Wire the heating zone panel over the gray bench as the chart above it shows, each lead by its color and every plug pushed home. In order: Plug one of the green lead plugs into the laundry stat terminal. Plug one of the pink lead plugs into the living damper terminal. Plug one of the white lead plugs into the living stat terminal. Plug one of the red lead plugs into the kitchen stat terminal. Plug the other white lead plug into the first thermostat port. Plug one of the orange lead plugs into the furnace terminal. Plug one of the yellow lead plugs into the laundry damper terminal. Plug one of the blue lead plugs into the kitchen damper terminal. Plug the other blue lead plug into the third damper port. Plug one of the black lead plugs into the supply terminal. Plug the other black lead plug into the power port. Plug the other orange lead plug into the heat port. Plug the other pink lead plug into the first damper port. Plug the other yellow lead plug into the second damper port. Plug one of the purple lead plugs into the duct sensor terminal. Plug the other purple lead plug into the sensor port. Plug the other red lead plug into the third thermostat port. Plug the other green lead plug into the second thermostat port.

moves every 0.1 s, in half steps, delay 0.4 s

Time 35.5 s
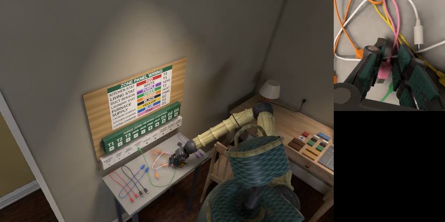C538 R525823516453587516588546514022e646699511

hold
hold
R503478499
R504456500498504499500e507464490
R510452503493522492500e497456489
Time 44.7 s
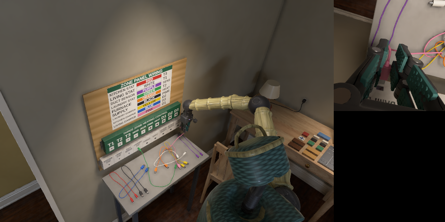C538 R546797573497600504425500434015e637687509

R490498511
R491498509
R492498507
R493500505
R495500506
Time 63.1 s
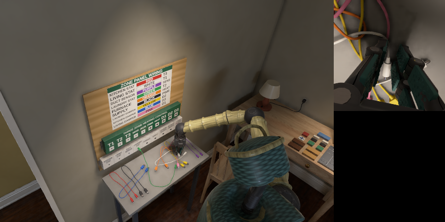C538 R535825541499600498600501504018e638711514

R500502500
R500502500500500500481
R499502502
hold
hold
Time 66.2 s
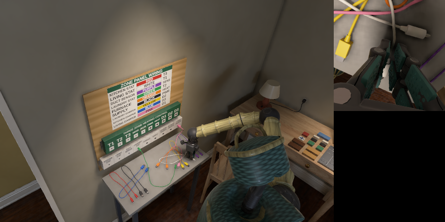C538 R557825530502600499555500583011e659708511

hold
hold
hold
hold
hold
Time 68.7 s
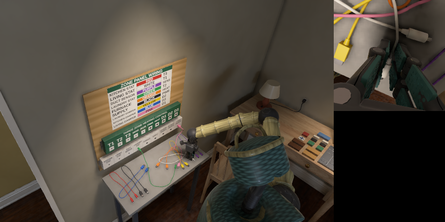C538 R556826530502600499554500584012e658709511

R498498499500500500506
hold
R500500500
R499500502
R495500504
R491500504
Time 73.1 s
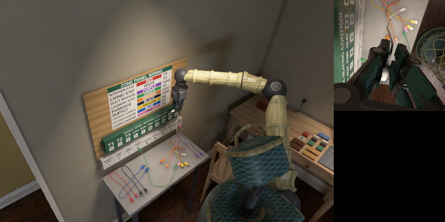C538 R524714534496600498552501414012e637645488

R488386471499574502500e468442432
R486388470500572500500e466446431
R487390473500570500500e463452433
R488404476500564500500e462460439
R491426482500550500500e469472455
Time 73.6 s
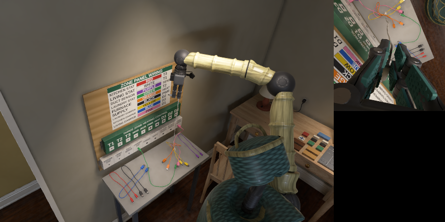C538 R521683526495600501482500402012e630627470

R495452488500532500500e479484471
R497478496500516500500
R498494499
hold
hold
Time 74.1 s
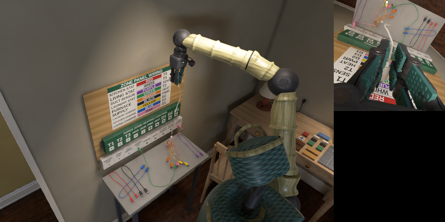C538 R517656519496600504429500430012e621615454

R501500498
hold
hold
hold
hold
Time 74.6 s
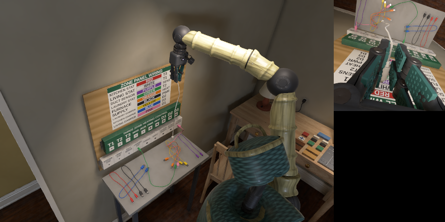C538 R517653519496600504424500435012e619614452

hold
hold
hold
hold
hold
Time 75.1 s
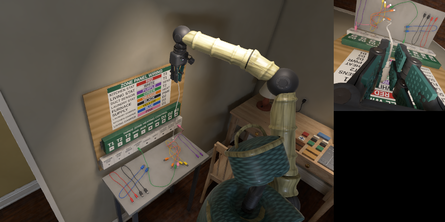C538 R517653519496600504424500435012e620614452

hold
hold
hold
hold
hold
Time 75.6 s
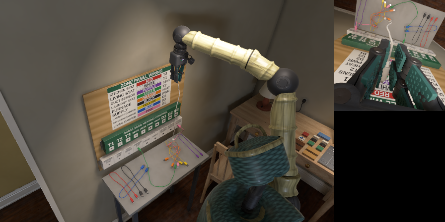C538 R517653519496600504424500435012e620614452

hold
hold
hold
hold
hold
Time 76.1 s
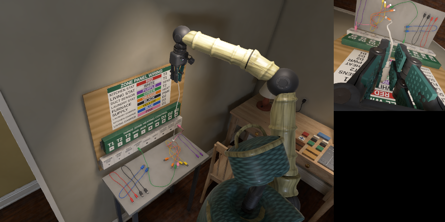C538 R517653519496600504424500435012e620614452

hold
hold
hold
hold
hold
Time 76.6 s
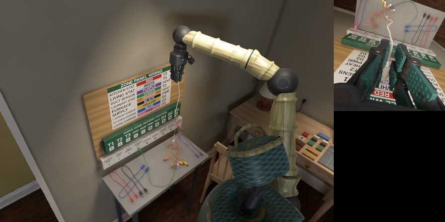C538 R517653519496600504424500435012e620614452

hold
hold
hold
hold
hold
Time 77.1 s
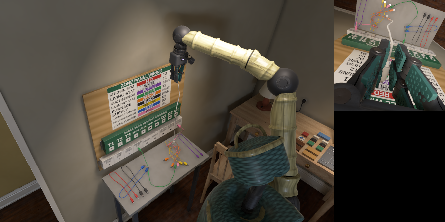C538 R517653519496600504424500435012e620614452

hold
hold
hold
hold
hold
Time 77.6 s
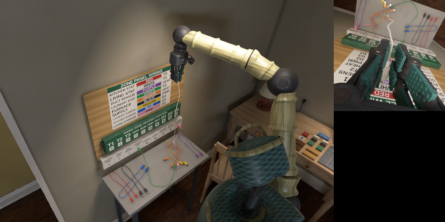C538 R517653519496600504424500435012e620614452

hold
hold
hold
hold
hold
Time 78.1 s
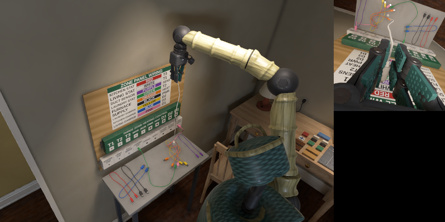C538 R517653519496600504424500435012e620614452

hold
hold
hold
hold
R487508507
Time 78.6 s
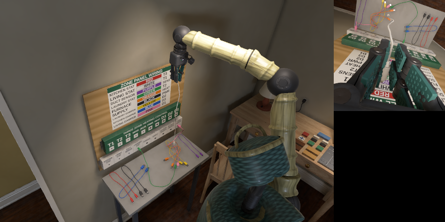C538 R517653519496600504424500435012e620614452

R477518510
R471536508
R476548499
R483560485
R489568474e510500503
R489576469e512500502
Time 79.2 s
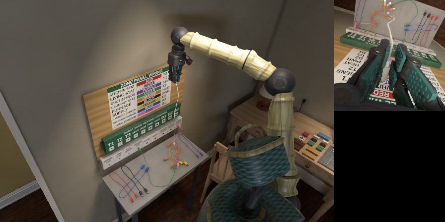C538 R514656520496600504424500435012e617615453

R488580467e508500502
R483582471e500502504
R478580477e491506509
R476578490e482512513
R477574497e478514516
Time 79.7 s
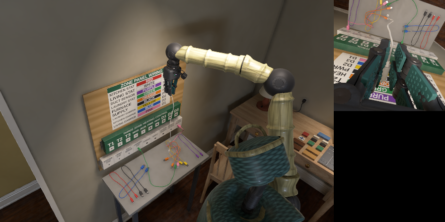C538 R510675515496600505424500435012e617616454

R483554498e485510512
R489536494e490506506
R488526485e490504502
R477528475e481502497
R456536455e464500491
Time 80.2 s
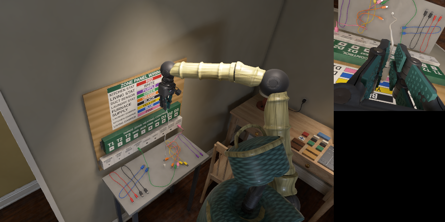C538 R504696511497600504424500435012e614618457

R437546436e447500484
R430558427e439504484
R431568428e435508486
R435576430e432512487
R436580433e430516486
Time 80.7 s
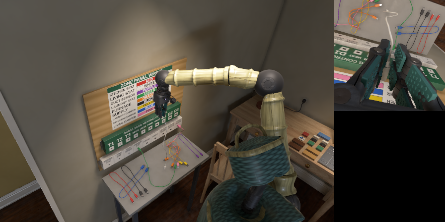C538 R497705504496600504424500435012e608619457

R436580433e429520485
R437582434e427524485
R444588439e428528487
R449596446e428532492
R460604459e432538496
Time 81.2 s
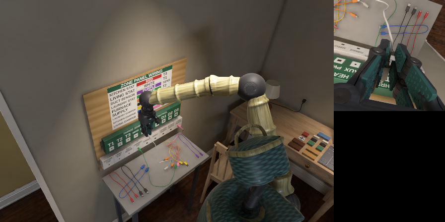C538 R478726485497600504424500435012e590621452

R471614469e443550518
R481620481e454560537
R486620493e456562538
R483620502e457576548
R475614514e461590561
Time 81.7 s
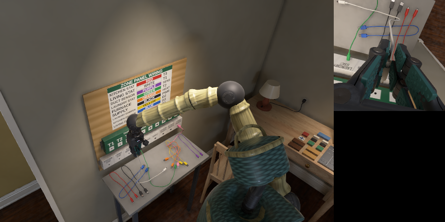C538 R465752470497600504424500435012e569630449

R462598534502500501500e464596560
R452580554e463592546
R451560560e472590544
R452544558e482586543
R460528551e490574537
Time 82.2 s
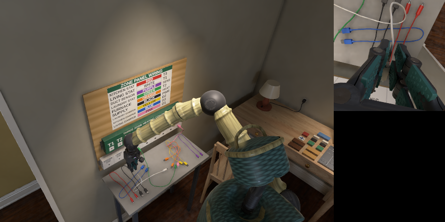C538 R459784470497600504424500435012e557650461

R470516541e497558532
R482506527e501538523
hold
hold
hold
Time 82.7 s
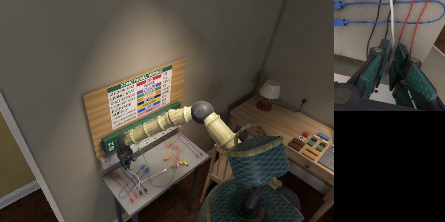C538 R446797484497600504424500435012e550674474

hold
hold
hold
R501500503
hold
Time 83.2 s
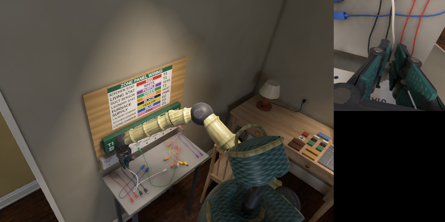C538 R444798486496600505424500435012e550679477

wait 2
R497498505500498500500
R494498512
R491500513500498500500
R490502511
R491500509
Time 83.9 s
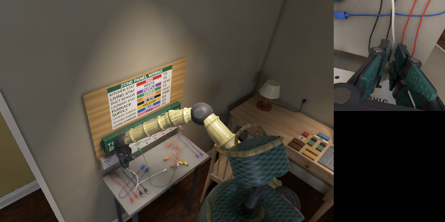C538 R444798487496600505424500435012e550679477

R495500506
R497500505
hold
hold
hold
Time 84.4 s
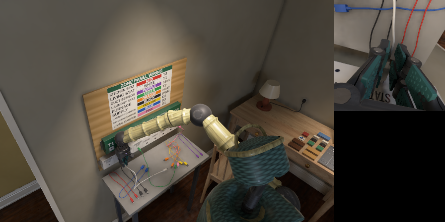C538 R442798490496600504425500434012e549682477

R498498504
R495498506504500502500
R491498509506500505500
R490498511
hold
R493496510
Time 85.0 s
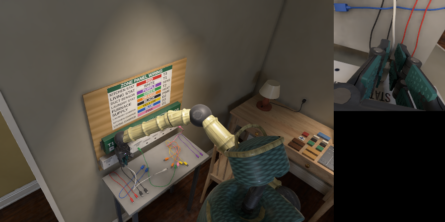C538 R442798490496600504425500433012e549682477

R491496509
R495496506
R495496506
R495498506502500501500
hold
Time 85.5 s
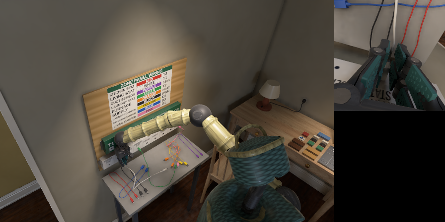C538 R441798491495600506425500433012e549682477

hold
R498498504502500501510
R500498500502500501516
R501498498
R502496496
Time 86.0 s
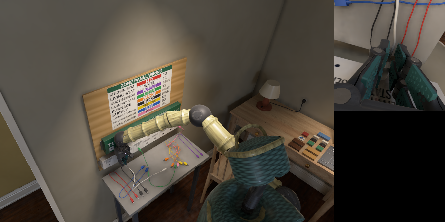C538 R441798491494600507425500434012e548682476

R507482490
R514466482500498500526
R523458469500492500500
R534462457498486499500e532456503
R546468438498472499500e542452506
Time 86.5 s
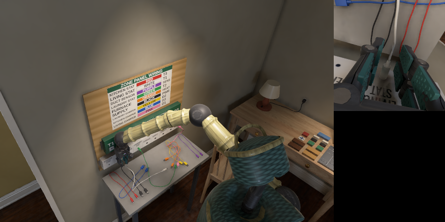C538 R441798491494600508425501434028e548681476

R554476422498458499500e544454507
R548488421499440497500e541476517
R534500434499424497500e533504528
R519512456499418497500e525528535
R506520471499418497500e516546538
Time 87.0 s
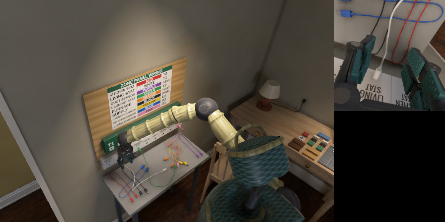C538 R448788481493600507434500425054e556669475

R501522476499418497500e508554536
R499522477499418497500e504554531
R499522479499418497500e501554528
R499524479501420498500e498550521
R498522478501420498500e495548518
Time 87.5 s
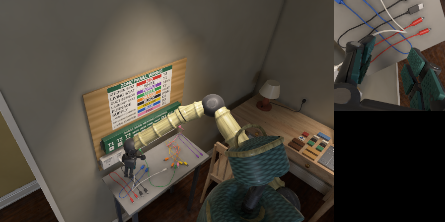C538 R456789465492600502497501400054e564670482

R498522478501418498500e494548515
R498522481503418499500e494546512
R499524479503418499500
R499522479501418498500
R498522478501418498500e489536503
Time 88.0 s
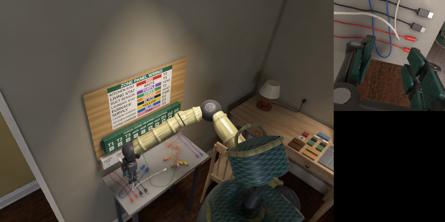C538 R456795460495600496568501427054e564684489

R498522478502418501500e491536504
R499526479502420501500e489538503
R500542482502428501500e486544502
R499560488502440501500e483544498
R498560495502462501500e486538497
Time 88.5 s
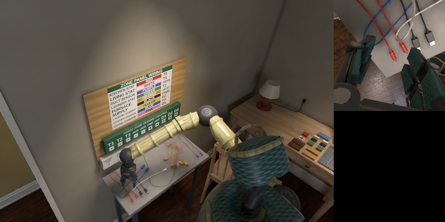C538 R456801454500600496600500496054e561695491

R499544497500482500500e489532499
R501524498500492500500
hold
hold
hold
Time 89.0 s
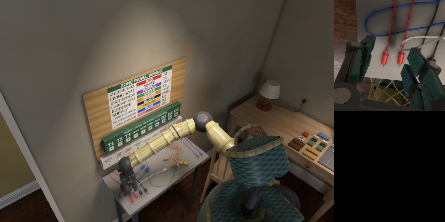C538 R455813450501600497585500553054e558706491

hold
R506512489500500500466
R511526479
R509530482502498501500
R505524491
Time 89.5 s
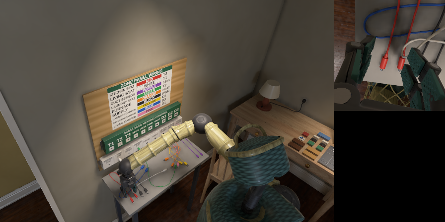C538 R455816450501600497583500556054e557708491

R502514496
R501504498
hold
hold
R500500500
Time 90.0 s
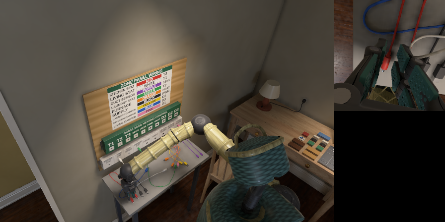C538 R457822447501600498582500557020e555710490

R500504500
R500510500
R500512500e499516502
R500510500
R500510500
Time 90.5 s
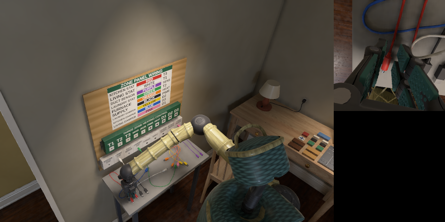C538 R457822447501600498582500557020e555710490

R500510500
R500510500
R500510500
R500512500
R500500500
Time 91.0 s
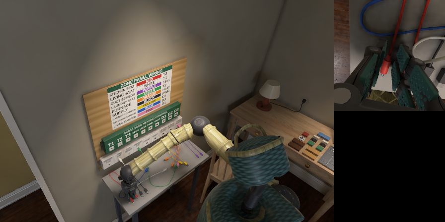C538 R457825447501600498582500557020e555713490

hold
hold
hold
hold
hold
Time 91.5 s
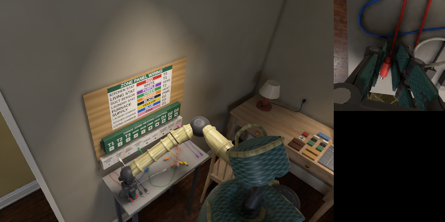C538 R457826447501600498582500557020e555713490

R498500504
R496500507
hold
R497500501500500500480
hold
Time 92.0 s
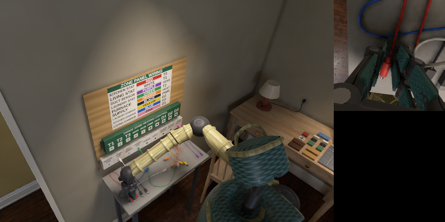C538 R457827447501600498582500557020e555713490

hold
hold
hold
hold
hold
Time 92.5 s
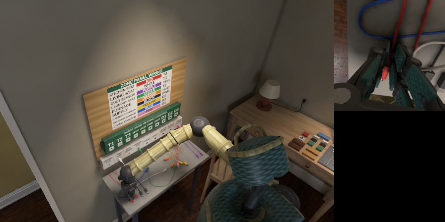C538 R456827448501600498582500557012e554713490

hold
R501500498
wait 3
R500500500500500500510
R500500500500500500506
hold
hold
R499500502
R497502505
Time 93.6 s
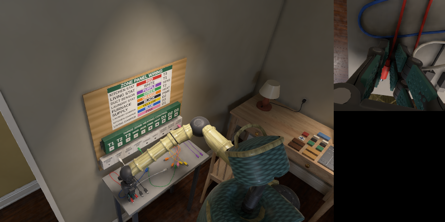C538 R456827448501600498582500557020e554713490

R497502505500500500482
hold
hold
hold
hold
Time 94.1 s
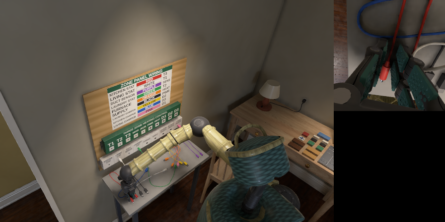C538 R456827448501600498582500557014e554713490

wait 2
R498476499e505490503
R500448500500502500500e510470503
R502422496500510500500e516452504
R505404496500518500500e519442503
R505390496498524499500e521434502
R505384494498528499500e523428499
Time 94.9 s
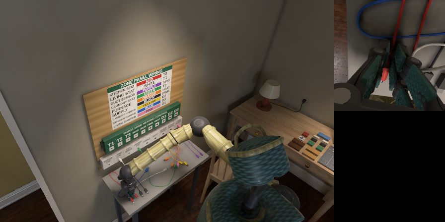C538 R456825448501600498582500557012e555713490

R504378493498528499500e523424494
R504380493498532499500e522428491
R502386496498546499500e521426486
R497396501498562499500e518430482
R489430508498574499500e507446481
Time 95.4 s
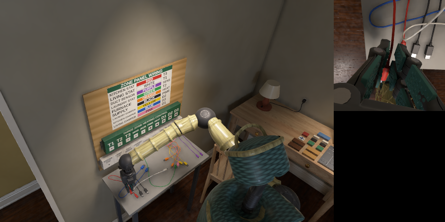C538 R457799447500600498591501542012e560696491

R484470514498582499500e497462480
R478506520498584499500e488476480
R477524522499584502500e483484480
R477530522499584502500e480486478
R478532520499584502500e476488476
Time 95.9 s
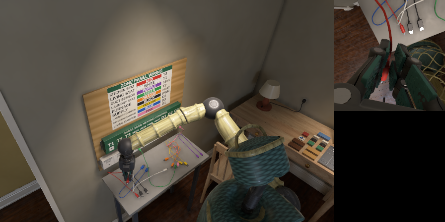C538 R457771447499600497600501493012e566677487

R476532521499586502500e474488475
R476532519499584502500e472488472
R478534520499584502500e470488471
R478534520501584503500e467490467
R476532524502586501500e465490464
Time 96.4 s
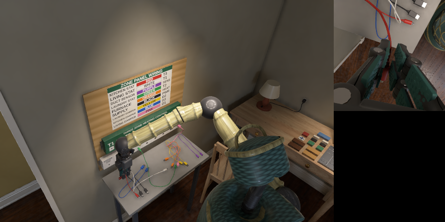C538 R451776453496600497564500423012e561672481

R475534526500584500500e461496462
R468536531499584502500e466524482
R465540538501582503500e476560512
R460540547502568501500e476574519
R458536550502550501500e477574515
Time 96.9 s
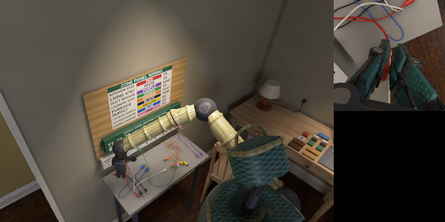C538 R444786459495600501488500401012e552670473

R464526540502530501500e480558508
R472514528502512501500
R485504517
hold
hold
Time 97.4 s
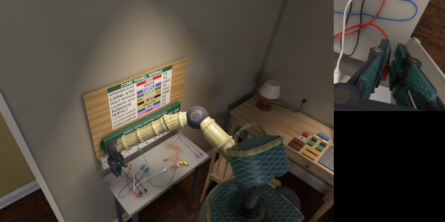C538 R434796470496600504429500430012e544685473

hold
R496498507
R493496514500498500500
R490498515
R492498512
